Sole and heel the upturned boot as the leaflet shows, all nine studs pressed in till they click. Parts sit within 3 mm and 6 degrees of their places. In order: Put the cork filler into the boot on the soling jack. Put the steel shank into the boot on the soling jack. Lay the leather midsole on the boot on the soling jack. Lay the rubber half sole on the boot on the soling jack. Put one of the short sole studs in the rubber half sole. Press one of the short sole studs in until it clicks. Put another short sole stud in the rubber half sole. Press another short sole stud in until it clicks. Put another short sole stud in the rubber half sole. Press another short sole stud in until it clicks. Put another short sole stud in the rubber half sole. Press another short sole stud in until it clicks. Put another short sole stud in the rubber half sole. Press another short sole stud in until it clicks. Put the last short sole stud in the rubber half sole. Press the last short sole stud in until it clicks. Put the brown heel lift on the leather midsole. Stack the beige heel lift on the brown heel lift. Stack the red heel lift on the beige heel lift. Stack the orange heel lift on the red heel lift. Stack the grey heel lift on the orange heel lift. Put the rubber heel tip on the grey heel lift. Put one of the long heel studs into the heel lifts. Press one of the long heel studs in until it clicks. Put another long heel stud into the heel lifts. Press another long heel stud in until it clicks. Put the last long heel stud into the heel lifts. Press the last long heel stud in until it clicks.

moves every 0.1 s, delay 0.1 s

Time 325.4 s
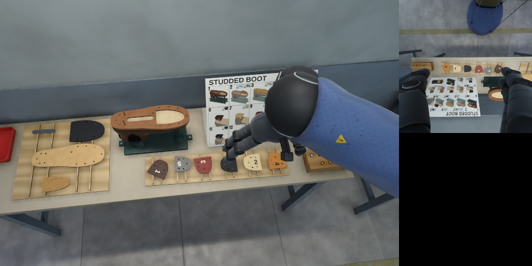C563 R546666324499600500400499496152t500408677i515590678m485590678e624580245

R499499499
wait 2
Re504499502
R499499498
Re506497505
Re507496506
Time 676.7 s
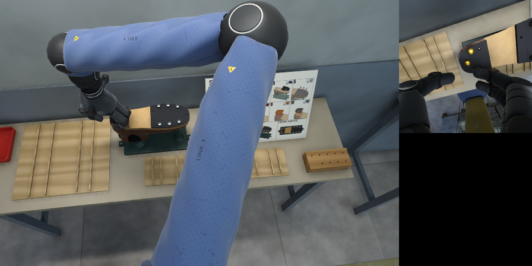C563 R429717373501600500597499478052t500462664i515536668m485537667e527591343

R501456493i500504500e507475488
R500451490t500499501i500490497
R499453490i500485496e504475488
R498459492t500499500i500490497e499465485
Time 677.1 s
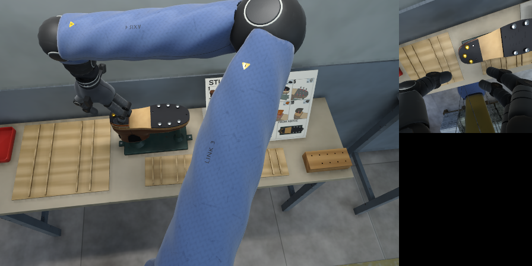C563 R431702370500600500597501478064t500459668i515550672m485540669e530583339

R499467493t500499500e496466485
R499477494
R500485496
hold
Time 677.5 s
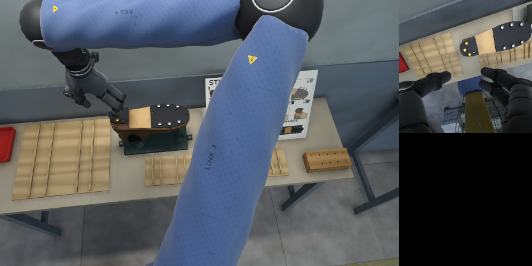C563 R431687367500600500597500478060t500458667i515541669m485540669e530569333

R499497499
hold
hold
hold
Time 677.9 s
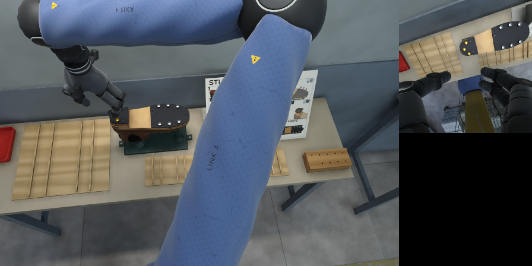C563 R431686367500600500597500478060t500458667i515541669m485540669e530569332

hold
hold
hold
hold
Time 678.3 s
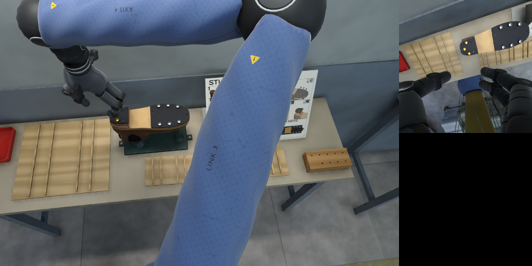C563 R431686367500600500597500478060t500458667i515541669m485540669e530569332

hold
hold
hold
hold
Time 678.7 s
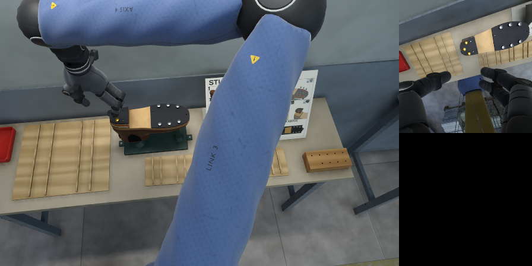C563 R431686367500600500597500478060t500458667i515541669m485540669e530569332

done
